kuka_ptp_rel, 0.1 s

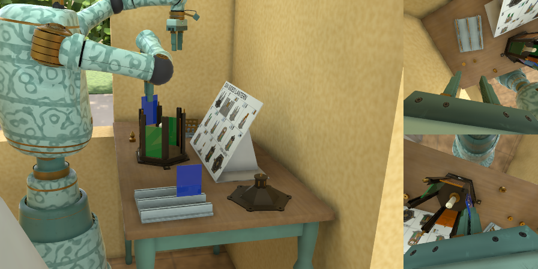R joints 83 2 -79 100 124 -129 -68, 365 61 997, 0 0 -100, -50 86 0, 3. L joints 133 47 -117 83 151 -114 32, 516 328 1161, 0 0 -100, -60 -80 1, 43. Torso joints 339. Base. Camera 206 -1505 1336, 22 93 -29, 97 -22 2

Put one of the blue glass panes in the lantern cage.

R: PTP_REL {A1 -2.68, A2 0.01, A3 -0.52, A4 -0.67, A5 -3.43, A6 0.81, A7 -1.58}
R: GRIP(0.0)
